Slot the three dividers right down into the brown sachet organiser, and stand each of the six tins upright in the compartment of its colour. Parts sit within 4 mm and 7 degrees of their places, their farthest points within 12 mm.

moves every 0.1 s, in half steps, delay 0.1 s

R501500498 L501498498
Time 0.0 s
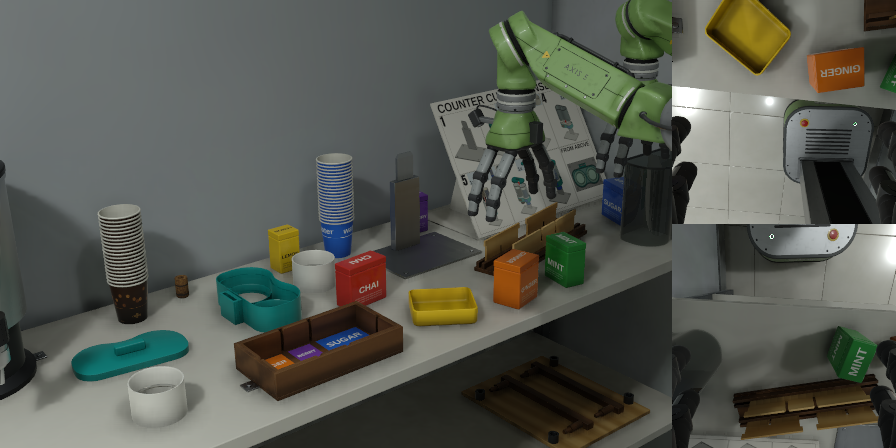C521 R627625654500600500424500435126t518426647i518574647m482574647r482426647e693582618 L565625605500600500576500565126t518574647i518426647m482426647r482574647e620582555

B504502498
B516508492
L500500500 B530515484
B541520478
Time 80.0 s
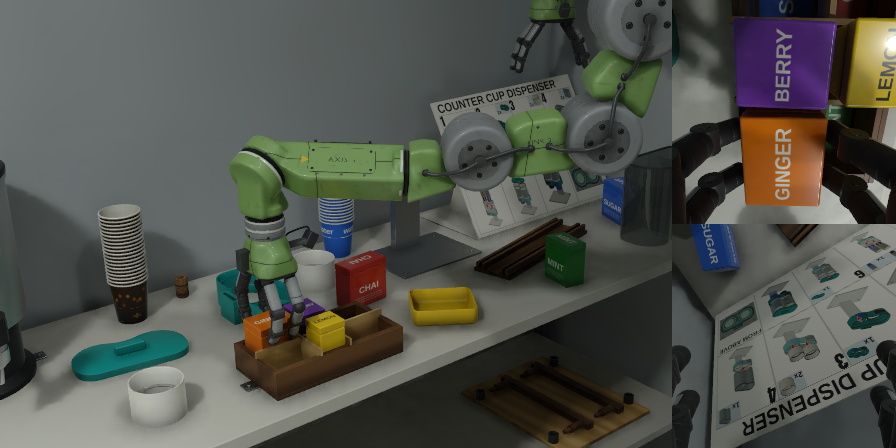C521 R609600751500600500401500486126t518426647i518574647m482574647r482426647e645559686 L467661572499600500558501418051t519533646i518466647m482466646r482534647e545594569

L506458506500502500500t500508500i500492500m500492500r500508500
L517440515500506500500t500509500i500492500m500491500r500510500
L533436531500514500500t500507500m500493500r500507500
L554448555500524500500m500497500
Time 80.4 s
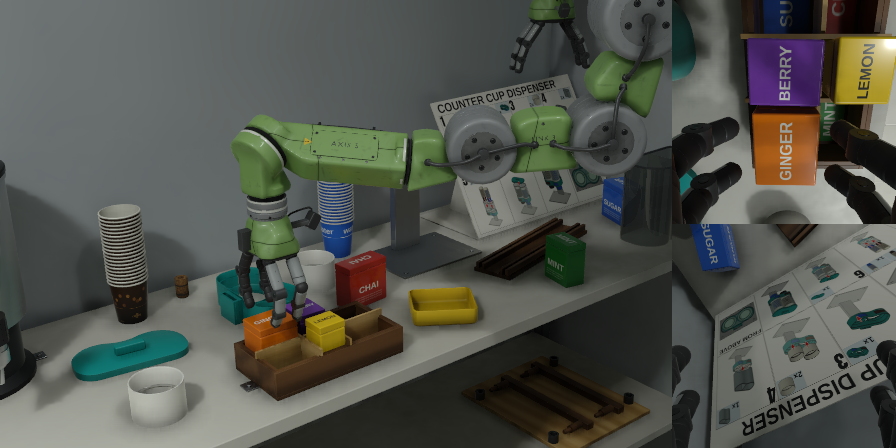C521 R609600751500600500401500486126t518426647i518574647m482574647r482426647e645559686 L470650575498600500554501416067t519542646i518459647m482458647r482542647e549590570

L574468576500534500500
L587484589498540499500
L595494595499544497500
L598498597499544497500
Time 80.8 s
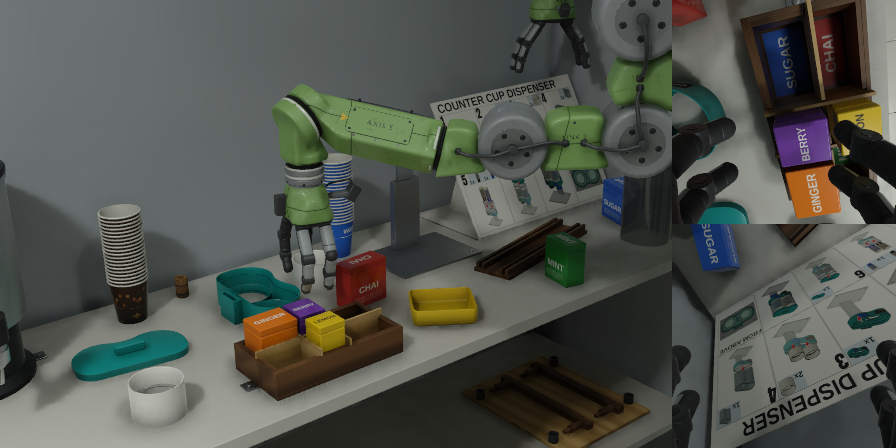C521 R609600751500600500401500486126t518426647i518574647m482574647r482426647e645559686 L486646592498600500530500404069t519542646i518458647m482458647r482542647e563592575

L599500596501544498500
L598500593501546498500
L602500590501546498500
L605500590501546498500
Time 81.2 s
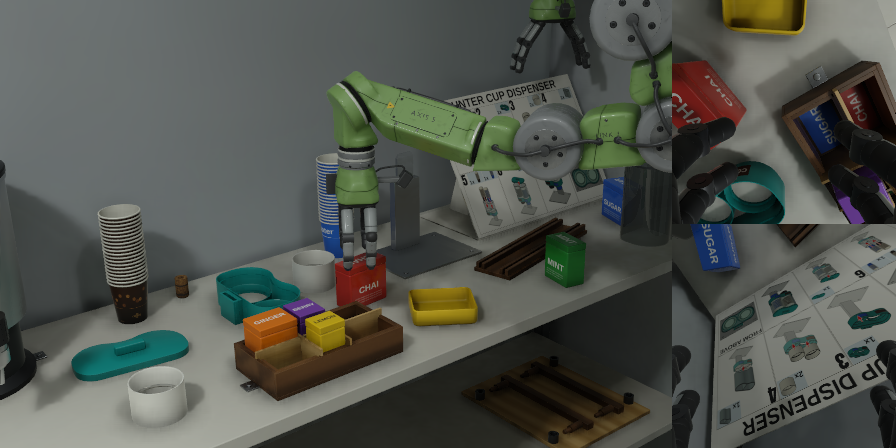C521 R609600751500600500401500486126t518426647i518574647m482574647r482426647e645559686 L507646612498600500498500400069t519542646i518458647m482458647r482542647e577594578

L608502585499546497500
L610502581499546497500
L613502576502546497500
L616504571502546497500
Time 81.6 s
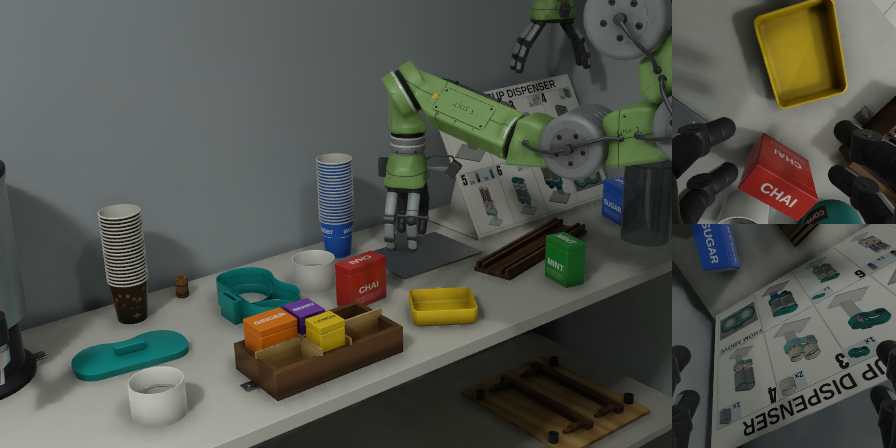C521 R609600751500600500401500486126t518426647i518574647m482574647r482426647e645559686 L529646628498600500467499406069t519542646i518458647m482458647r482542647e587595577

L620506564501546498500
L624506557501546498500
L628506550501546498500
L630506544499546497500
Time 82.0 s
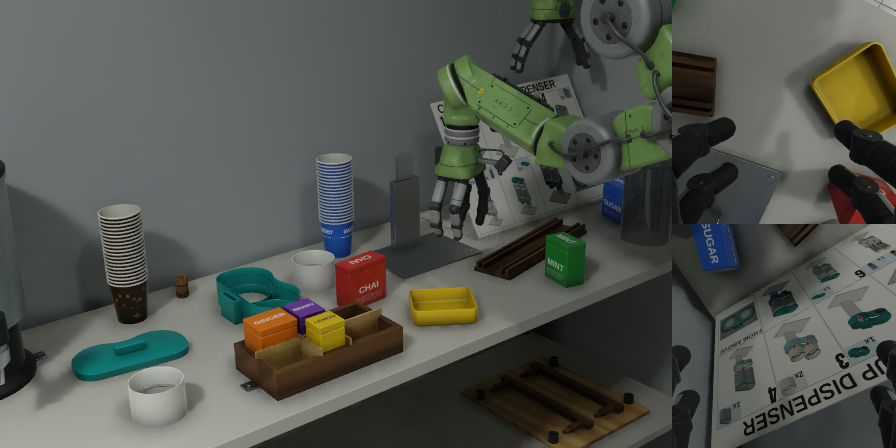C521 R609600751500600500401500486126t518426647i518574647m482574647r482426647e645559686 L554648641498600500438499421069t519542646i518458647m482458647r482542647e594596574

L632506536499544497500
L634506525502544497500
L632504517502542497500
L622506509499538497500
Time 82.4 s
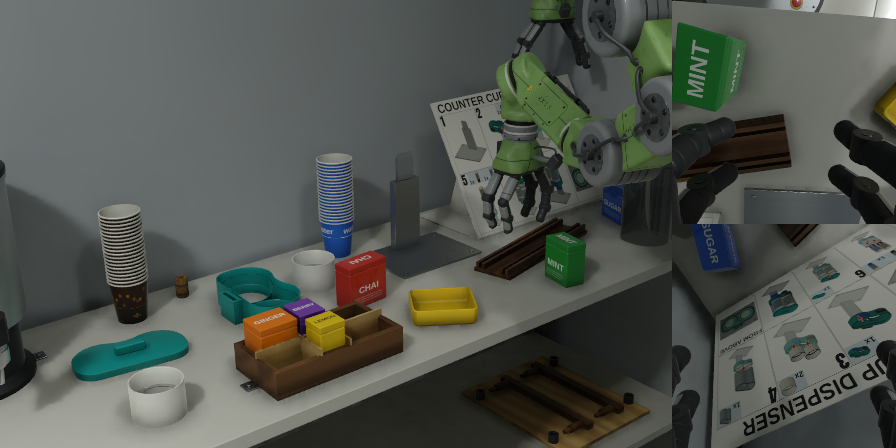C521 R609600751500600500401500486126t518426647i518574647m482574647r482426647e645559686 L581649646499600501417499444069t519542646i518458647m482458647r482542647e597597571

L602506504499530497500
L572504500501522498500
L543502498501512498500
L520500498501506498500
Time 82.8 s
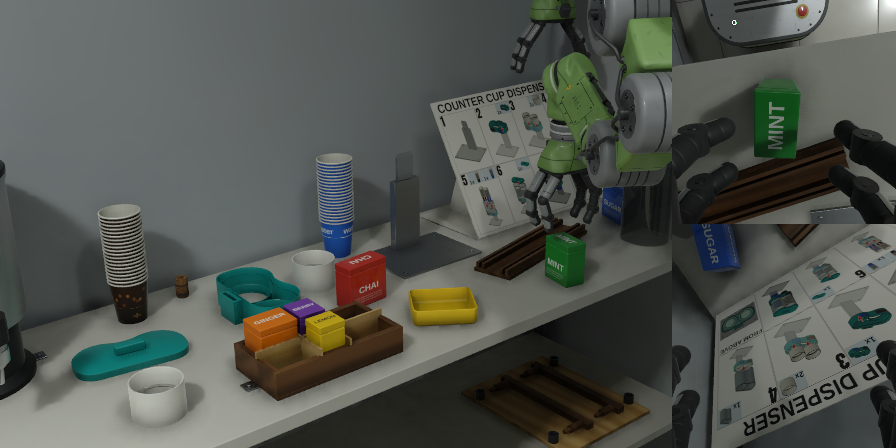C521 R609600751500600500401500486126t518426647i518574647m482574647r482426647e645559686 L597650647499600500409499458069t519542646i518458647m482458647r482542647e598597570

hold
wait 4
L499500497
hold
hold
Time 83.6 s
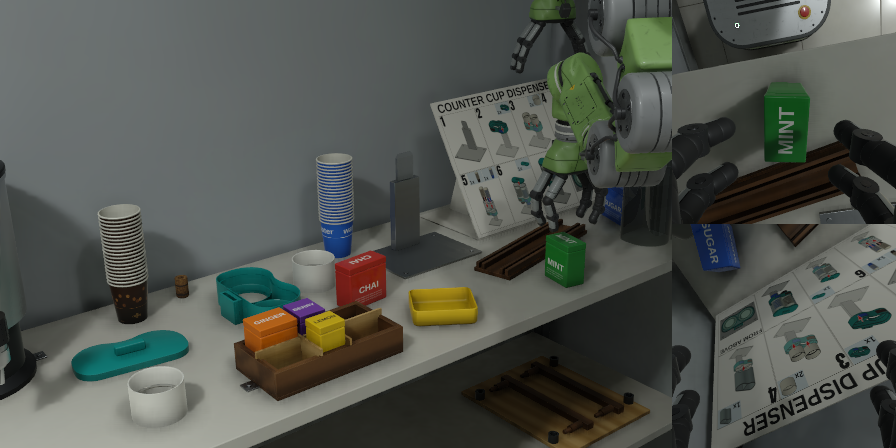C521 R609600751500600500401500486126t518426647i518574647m482574647r482426647e645559686 L597650647500600501409500459069t519542646i518458647m482458647r482542647e598597570

hold
L498516496t500495500i500505500m500505500r500495500
L498532496498500499500
L498542496t500495500i500505500m500505500r500495500
L501540498t500495500i500505500m500505500r500495500
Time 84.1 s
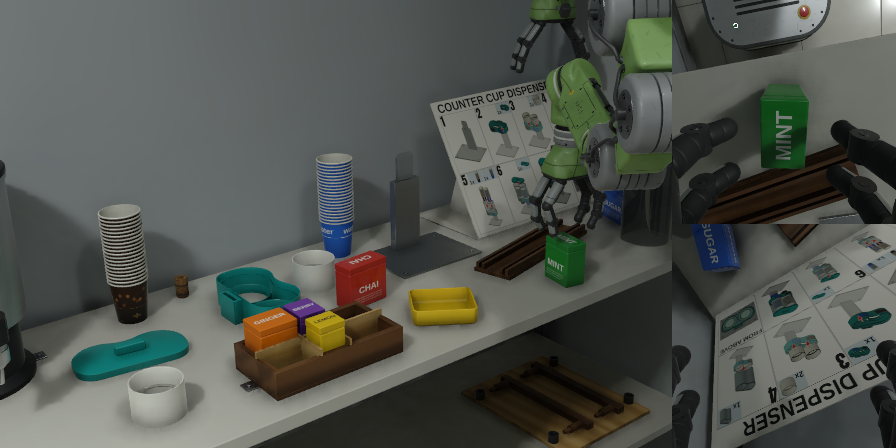C521 R609600751500600500401500486126t518426647i518574647m482574647r482426647e645559686 L597654647500600500409500459061t519538646i518461647m482461647r482539647e598599570

L499530497t500495500i500505500m500505500r500495500
L501516498t500495500i500505500m500505500r500495500
L501506498t500495500i500505500m500505500r500495500
Lt500495500i500505500m500505500r500495500
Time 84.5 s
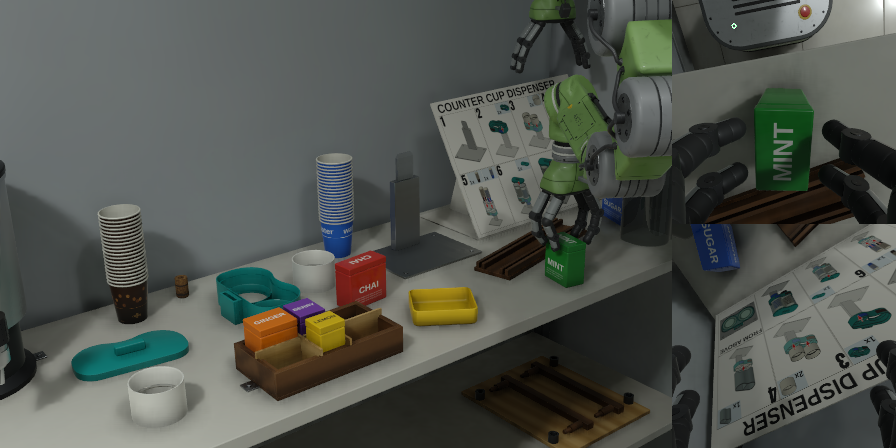C521 R609600751500600500401500486126t518426647i518574647m482574647r482426647e645559686 L597660647500600500409500459050t519533646i518466647m482466647r482533647e598601570

Lt500495500i500505500m500505500r500495500
Lt500495500i500505500m500505500r500495500
Lt500495500i500506500m500505500r500495500
Lt500495500i500505500m500505500r500495500
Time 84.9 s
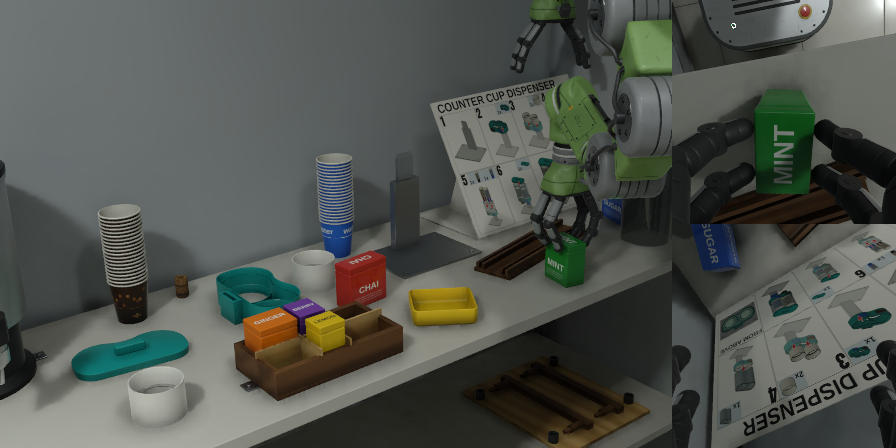C521 R609600751500600500401500486126t518426647i518574647m482574647r482426647e645559686 L597660647500600500409500459039t519527647i518472647m482472647r482528647e598601570

L499496497t500499500i500501500m500501500r500499500
L499484497t500490497i500515496m500514496r500486496
L501466498t500481493i500528489m500528490r500473490
L501436498500498500500t500474489i500538482m500537483r500464483
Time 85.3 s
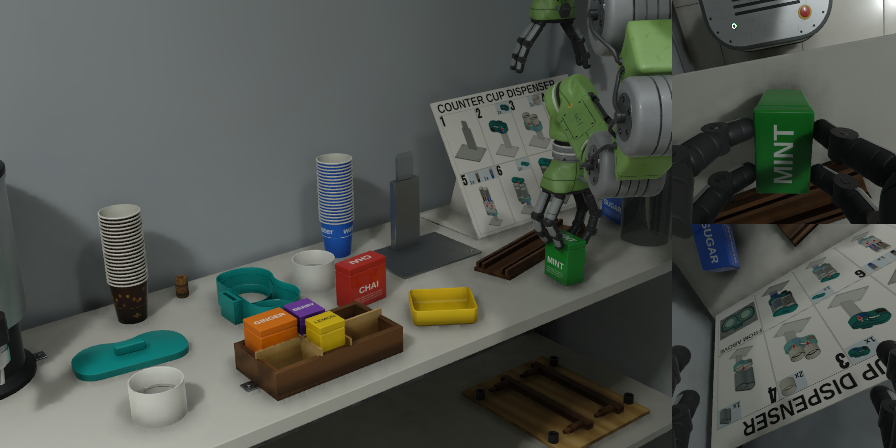C521 R609600751500600500401500486126t518426647i518574647m482574647r482426647e645559686 L597657647500600500409500459035t519525646i518474647m482474646r482526647e598600570

L497410498i500536483m500535484
L480404502500494500500i500535484r500465484
L458414508500490500500
L428440511500484500500
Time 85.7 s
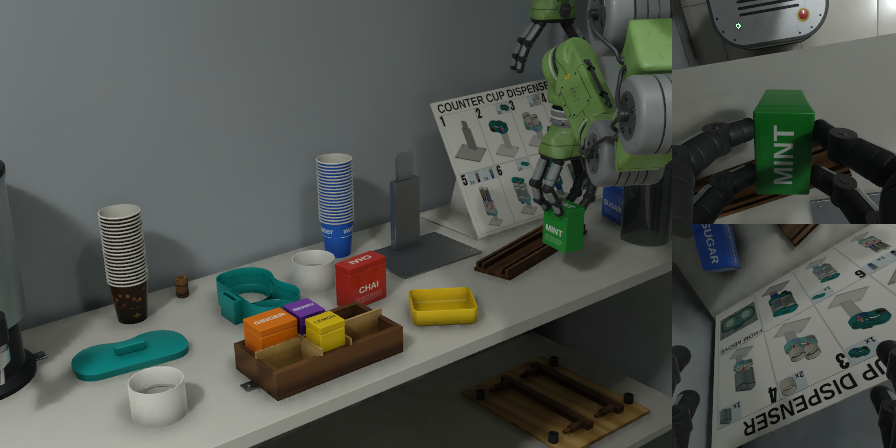C521 R609600751500600500401500486126t518426647i518574647m482574647r482426647e645559686 L593639647500600500411500455034t519525646i518474646m482474646r482525646e598597573

L401464514500476500500
L383484513500470500500
L376490510499468502500
L373494502499466502500
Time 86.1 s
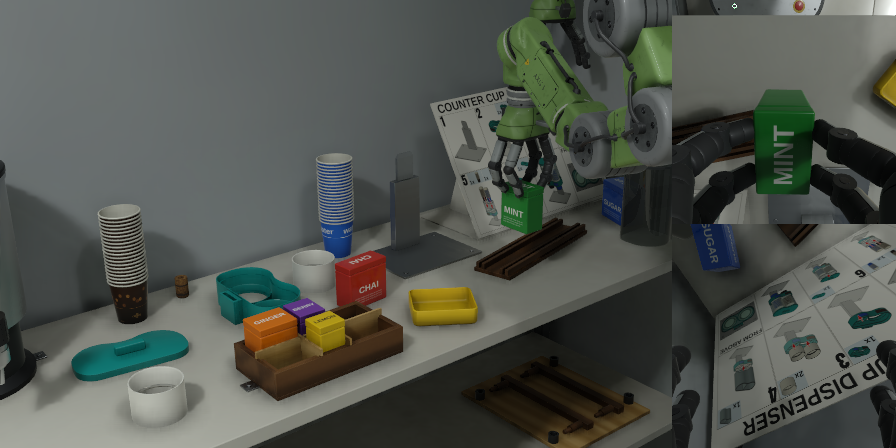C521 R609600751500600500401500486126t518426647i518574647m482574647r482426647e645559686 L570634651501600500421501439034t519525646i518474646m482474646r482525646e594595581

L374492498501464503500
L373494490501462503500
L373494483501462503500
L375494472502462501500
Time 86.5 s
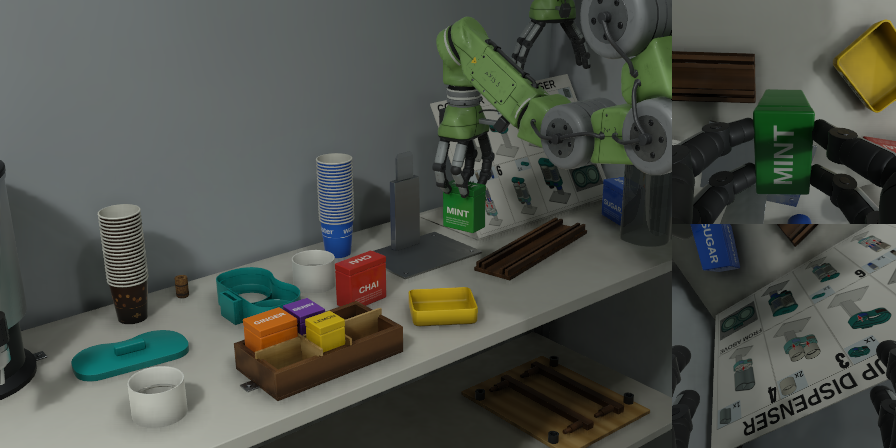C521 R609600751500600500401500486126t518426647i518574647m482574647r482426647e645559686 L544633649501600500439500420034t519525646i518474646m482475646r482525646e584593588

L379494466502460501500
L382494456501458503500
L387494447501458503500
Re498498503 L394496435499458502500e446500501
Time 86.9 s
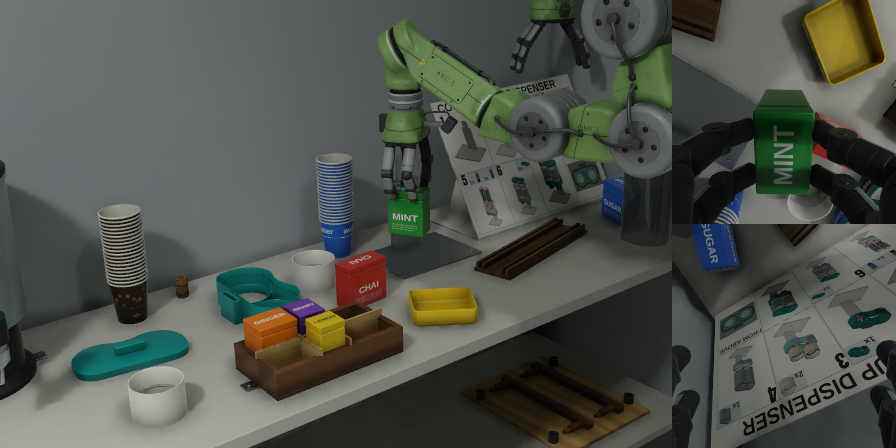C521 R609600751500600500401500486126t518426647i518574647m482574647r482426647e645559686 L519632641501600501465501406034t519525646i518474646m482474646r482525646e573591590

L398498426499456502500
L405500416499456502500
L412498409501458503500
L423498399500458504500
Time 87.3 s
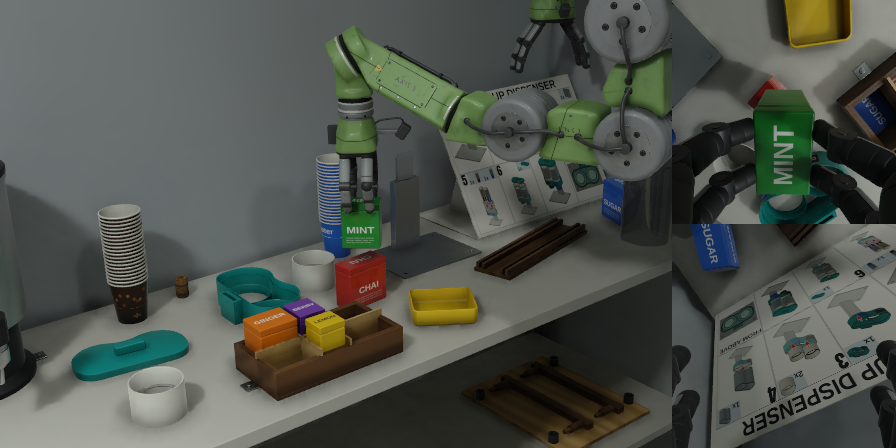C521 R609600751500600500401500486126t518426647i518574647m482574647r482426647e645559686 L499632625501600501494501400034t519525646i518474646m482475646r482525646e563590587

L430498394499460502500
L439498390499460502500
L447500385499462502500
L455498383499464502500
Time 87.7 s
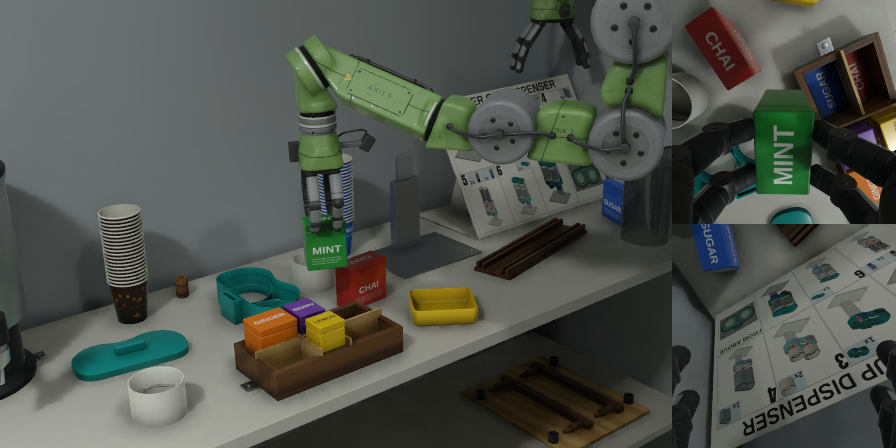C521 R609600751500600500401500486126t518426647i518574647m482574647r482426647e645559686 L485632603501600501523501403034t519525646i518474646m482475646r482525646e557588580

L460498379499464502500
L466500376499466502500
L473502377499468502500
L479506386499470502500
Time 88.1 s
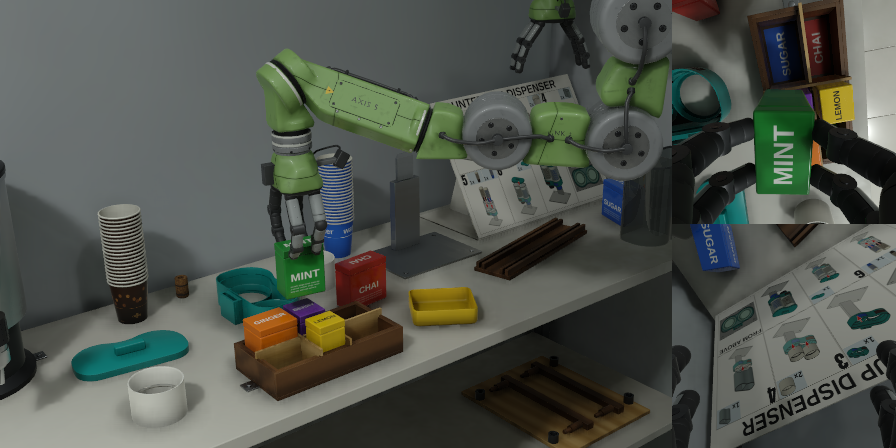C521 R609600751500600500401500486126t518426647i518574647m482574647r482426647e645559686 L477632578500600501546501411034t519525646i518474646m482475646r482525646e552587571

L485512400497474501500
L490514427497482501500
L495510453499490502500
L501504479499494502500
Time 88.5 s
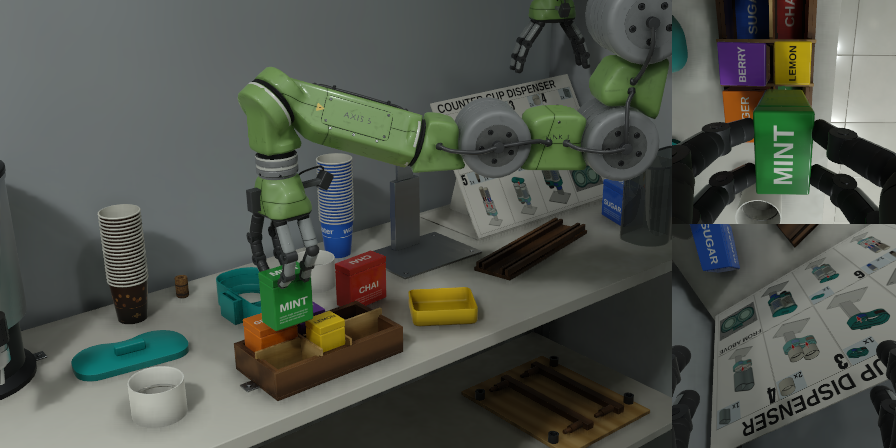C521 R609600751500600500401500486126t518426647i518574647m482574647r482426647e645559686 L474636561500600501558500418034t519525646i518474646m482474646r482525646e550588565

hold
hold
hold
L503498499
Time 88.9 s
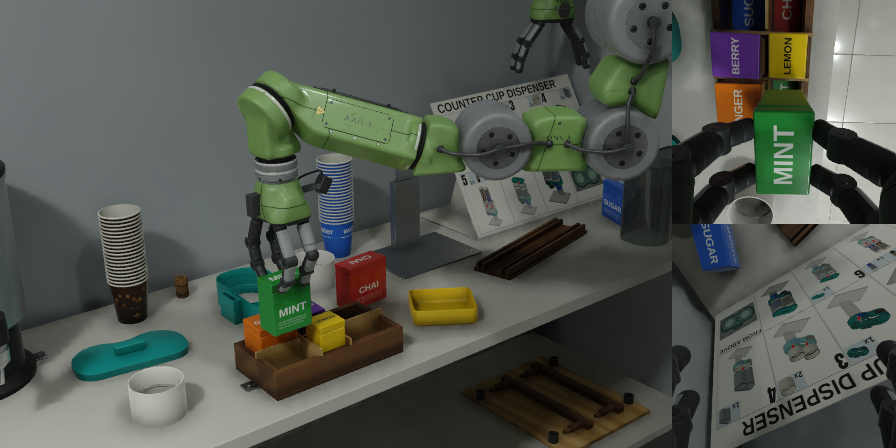C521 R609600751500600500401500486126t518426647i518574647m482574647r482426647e645559686 L474636561500600500559500419034t519525646i518474646m482475646r482525646e550588564

hold
hold
L504496500
hold
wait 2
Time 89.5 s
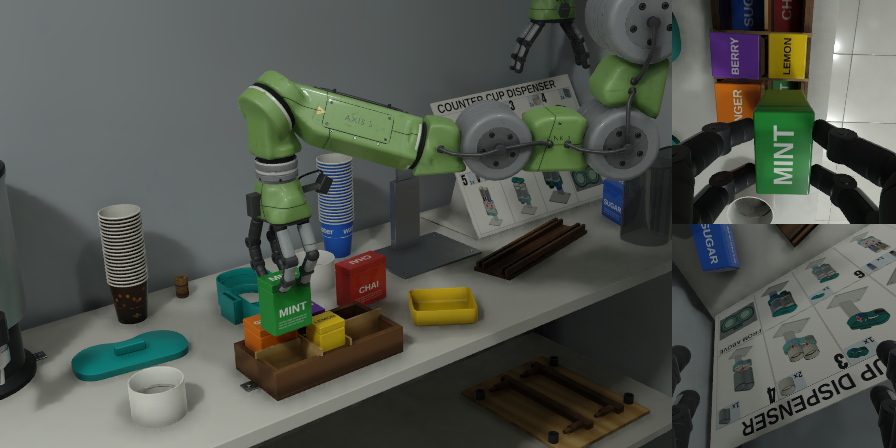C521 R609600751500600500401500486126t518426647i518574647m482574647r482426647e645559686 L474636561500600500559500419034t519525646i518474646m482475646r482525646e550588564

L504512500503502499500
L505526499503504499500
L505538499
L503542499
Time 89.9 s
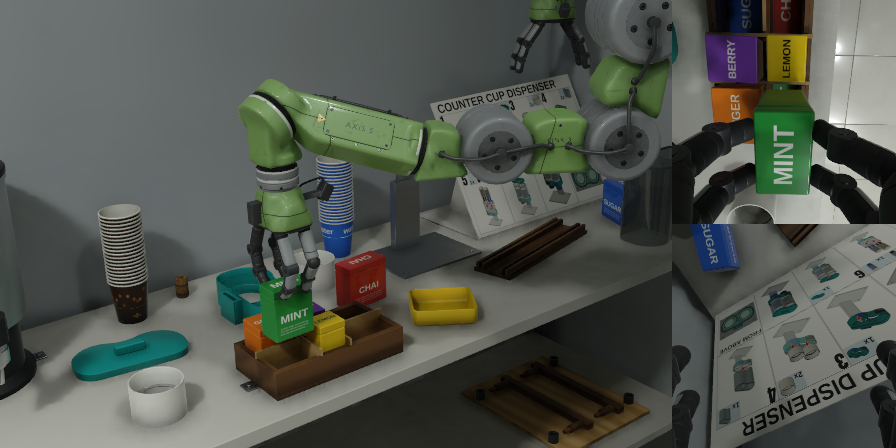C521 R609600751500600500401500486126t518426647i518574647m482574647r482426647e645559686 L475641561501600501557501418034t519525646i518474646m482475646r482525646e551591564

L502546501
L503544499
L503536499
L503524499
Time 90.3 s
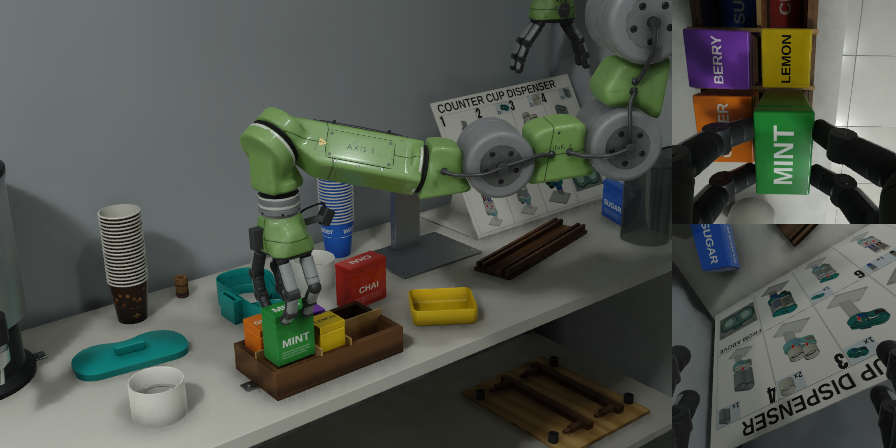C521 R609600751500600500401500486126t518426647i518574647m482574647r482426647e645559686 L475650561501600501557501418034t519525646i518474646m482474646r482525646e551596564

L503510499
hold
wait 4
L503496502
hold
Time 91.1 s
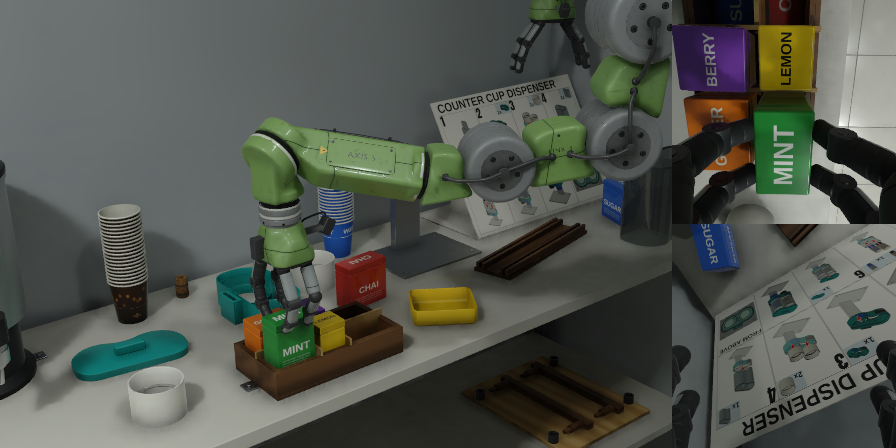C521 R609600751500600500401500486126t518426647i518574647m482574647r482426647e645559686 L475652561500600501557501418034t519525646i518474646m482475646r482525646e551596564

hold
hold
L504506498503500502500
L506516494507500504500
L507524492508500507500
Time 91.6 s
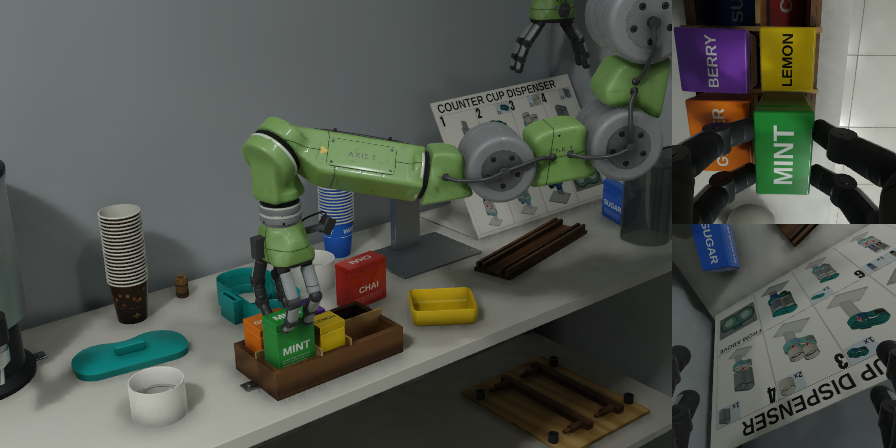C521 R609600751500600500401500486126t518426647i518574647m482574647r482426647e645559686 L475653561500600503557502418034t519525646i518474646m482474646r482525646e552598564

L507524492508500507500
L505518496506500506500
L505510499
L503502499502500501500
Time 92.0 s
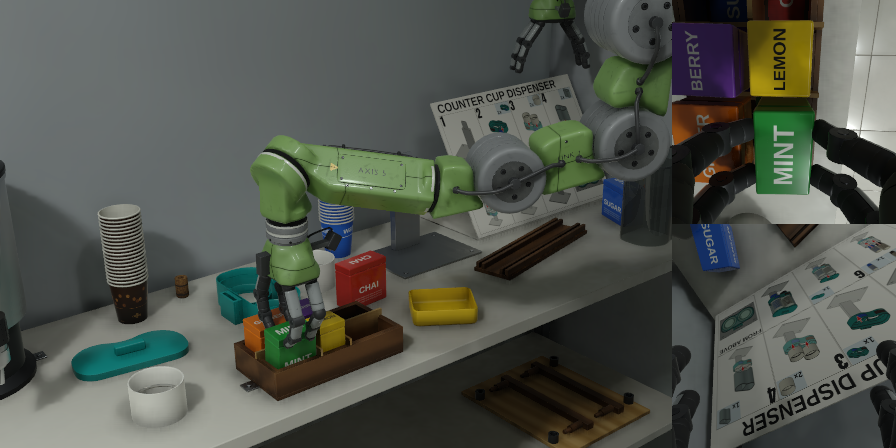C521 R609600751500600500401500486126t518426647i518574647m482574647r482426647e645559686 L475657560496600507557509418034t519525646i518474646m482475646r482525646e555601563

hold
hold
L503500499t500481493i500527490m500527490r500473490
Lt500493499i500510498m500510498r500490498
L504498498t500501500i500499500m500499500r500501500
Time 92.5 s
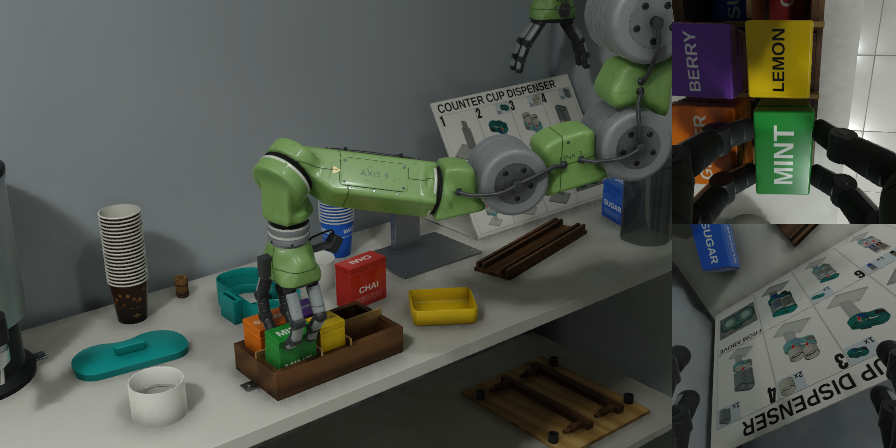C521 R609600751500600500401500486126t518426647i518574647m482574647r482426647e645559686 L476657560495600508557509418035t519525646i518474646m482474646r482526646e555601563

L504496498t500501500i500499500r500501500
L503490499t500501500i500498500m500498500r500501500
L501478503t500502500i500498500m500498500r500501500
L499462502t500503500i500497500m500497500r500503500
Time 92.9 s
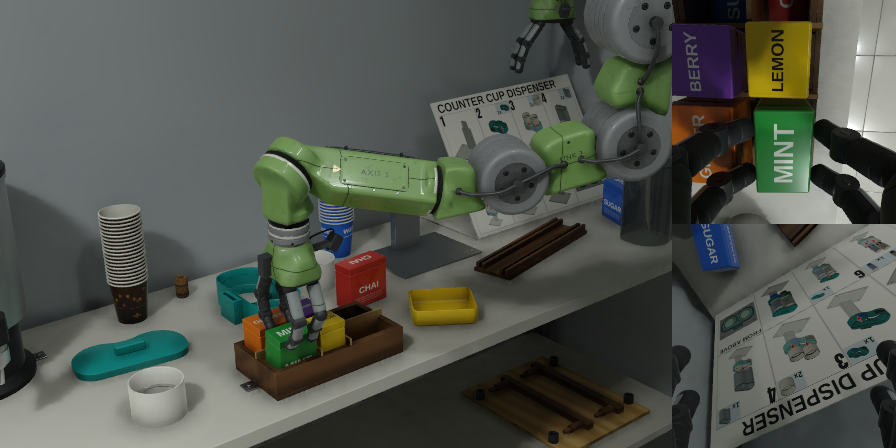C521 R609600751500600500401500486126t518426647i518574647m482574647r482426647e645559686 L476656560496600508557509418040t519527647i518471647m482472646r482528647e555600563

L502450501
L503454499
L503466499t500501500
L503482499
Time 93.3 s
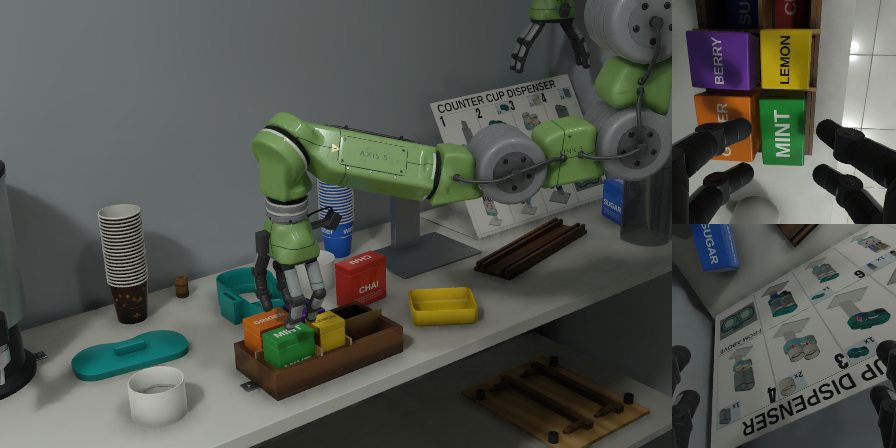C521 R609600751500600500401500486126t518426647i518574647m482574647r482426647e645559686 L475647560496600508557509418045t519530647i518469647m482470646r482530647e554596563

hold
hold
B500501500
B500508500
B500520500
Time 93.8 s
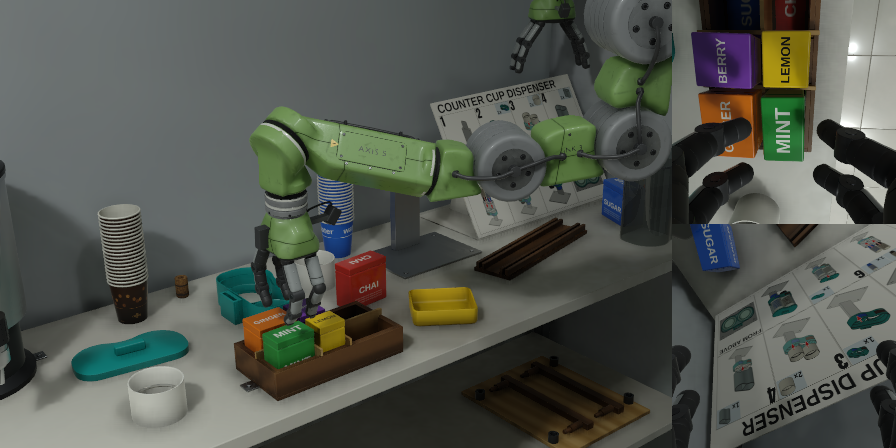C521 R609600751500600500401500486126t518426647i518574647m482574647r482426647e644559686 L475646560496600508557509418045t519530647i518469647m482470646r482531647e554596562

B500533500
B499545500
B499552501
B499554501
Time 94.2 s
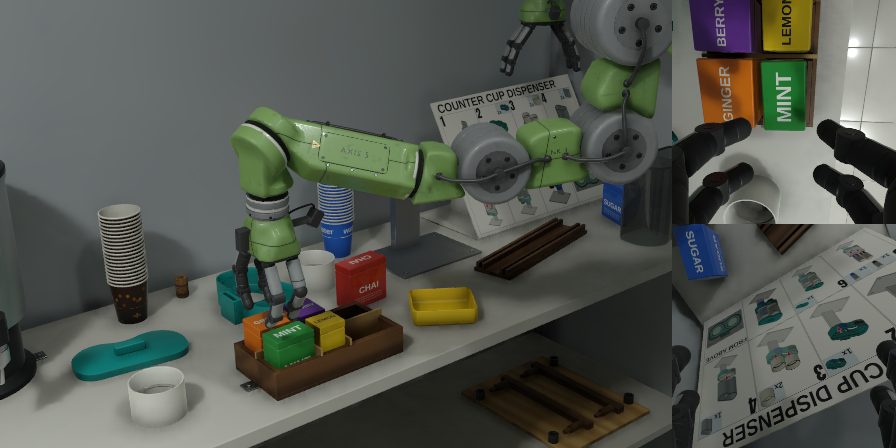C521 R598600743500600500401500486126t518426647i518574647m482574647r482426647e631559675 L464646552495600507557509418045t519530647i518469647m482470646r482531647e540596552

B499550500
B499543500
B499531500
B500517500
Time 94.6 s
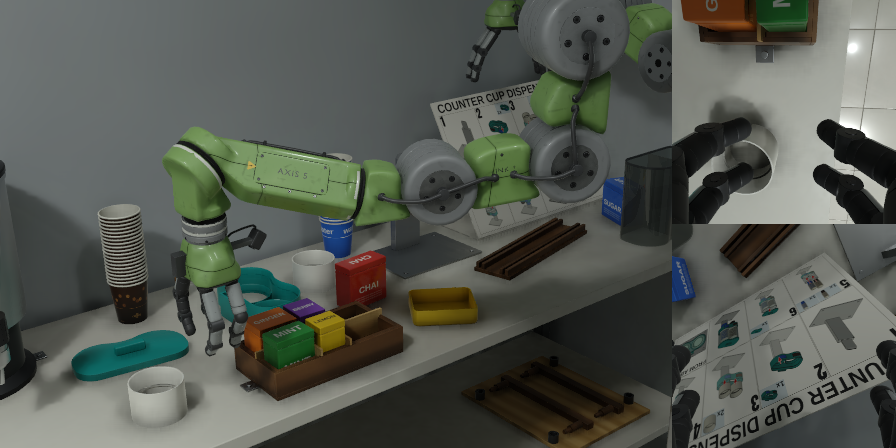C521 R580599730500600500401500486126t518426647i518574647m482574647r482426647e616559665 L447647538496600508557509418045t519530647i518469647m482470646r482531647e526596541

hold
hold
hold
hold
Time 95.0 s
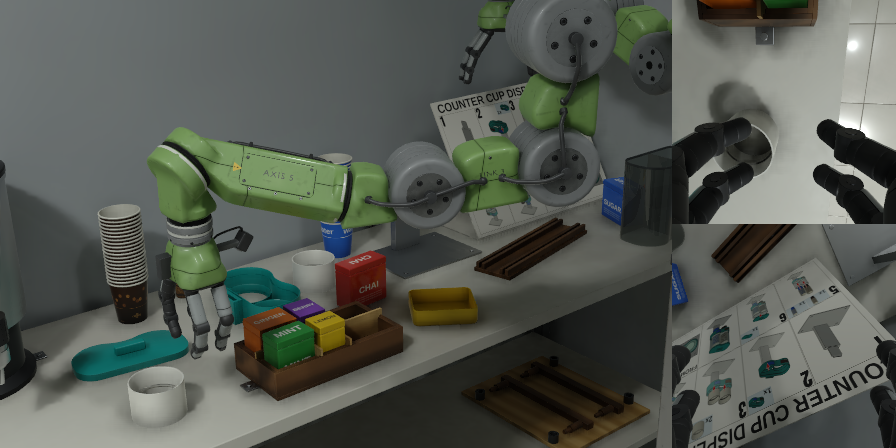C521 R580600729500600500401500486126t518426647i518574647m482574647r482426647e615559664 L446646538496600508557509418045t519530647i518469647m482470646r482531647e525596541

hold
hold
hold
hold
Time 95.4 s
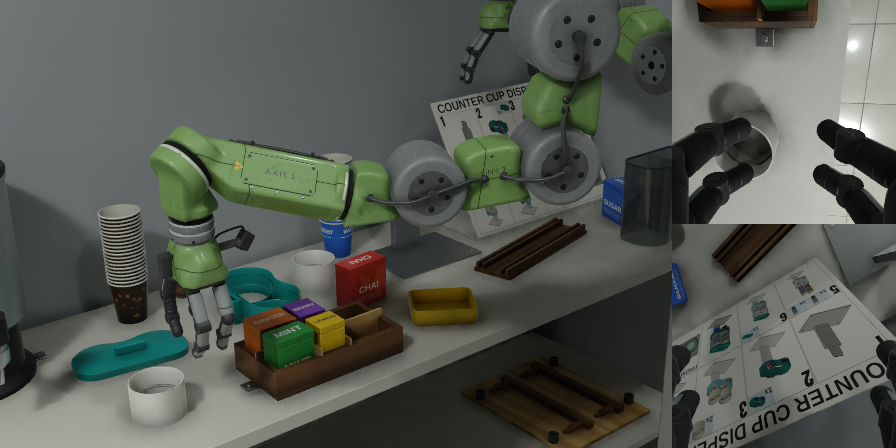C521 R579600729500600500401500486126t518426647i518574647m482574647r482426647e615559664 L445647537496600508557509418045t519530647i518469647m482470646r482531647e524596540

hold
R522502499t500503500i500497500m500497500r500503500
R539504497497498501500t500508500i500492500m500492500r500508500
R566516495494496499500t500512500i500488500m500488500r500512500
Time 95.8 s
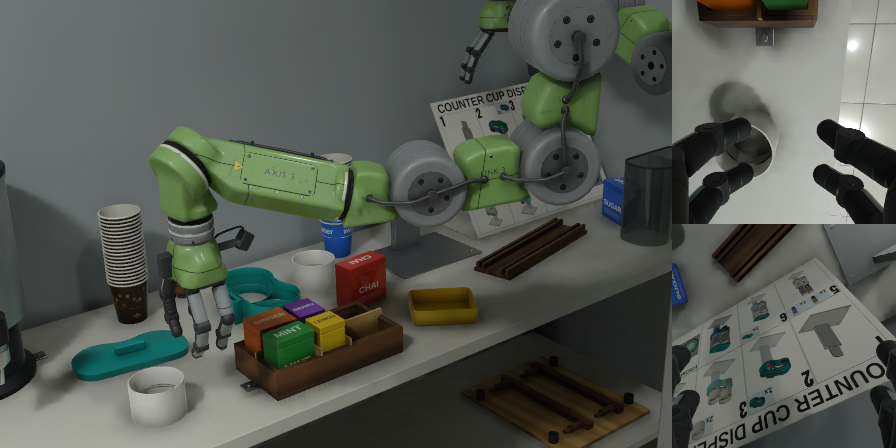C521 R581600729500600500401500486126t518428647i518572647m482572647r482428647e617560663 L446646538496600508557509418045t519530647i518469647m482470646r482531647e524596540

R589530495492496498500t500511500i500489500m500489500r500511500
R608552494490496497500t500508500i500489500m500489500r500511500
R614566495488494497500t500506500i500489500m500489500r500511500
R617576495488494497500t500505500i500489500m500489500r500511500
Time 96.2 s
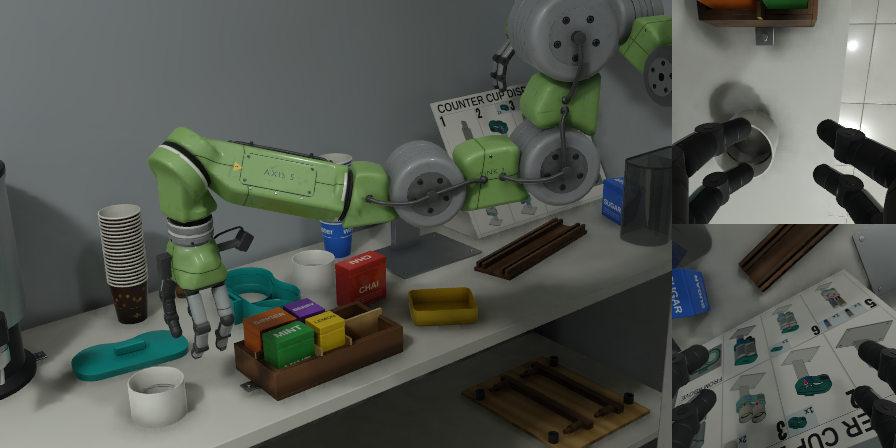C521 R599608728501600494401500483100t518441647i518558647m482558647r482442647e627566662 L446647538496600508557509418045t519530647i518469647m482470646r482531647e524596540

R612580494489494498500t500505500i500496500m500496500r500504500
R608584494490494497500t500507500i500496500m500496500r500504500
R604588494490496497500t500498500i500496500m500496500r500504500
R599594493490496497500t500507500i500482499m500482499r500518499e539550500
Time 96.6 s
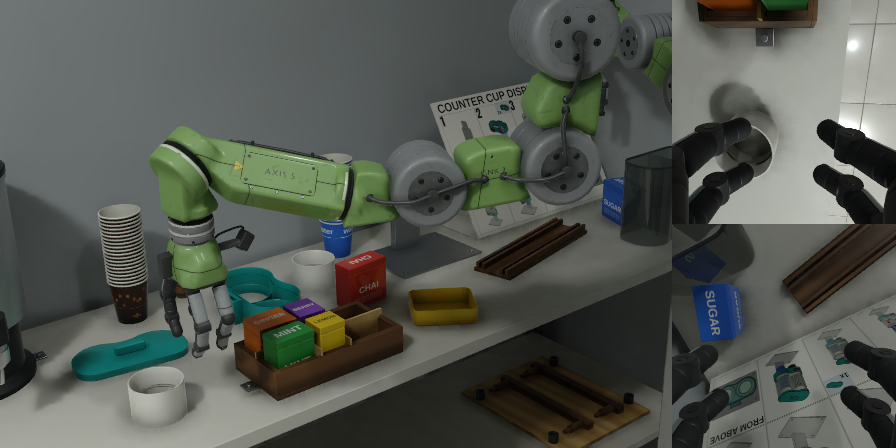C521 R622625726503599487402500478086t518448647i518550647m482550647r482450647e637578661 L446646538496600508557509418045t519530647i518469647m482470646r482531647e524596540

R594598495492496498500t500501500i500499500m500499500r500501500
R584596496492496498500t500506500i500496500m500496500r500504500
R572586496494496499500t500501500i500508500m500508500r500492500
R553564497
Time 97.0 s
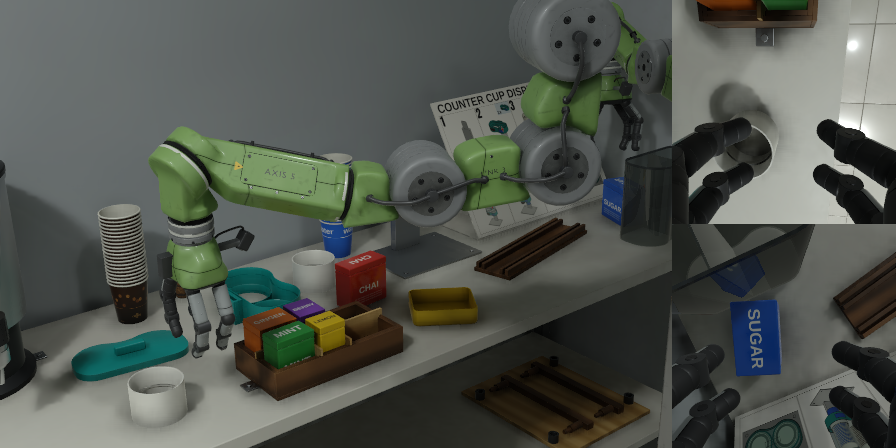C521 R640645725505598480403499476076t518451647i518543647m482543647r482457647e645589661 L446646538496600508557509418045t519530647i518469647m482470646r482531647e524596540

R534538497498498499500
R517516498
hold
R501498498
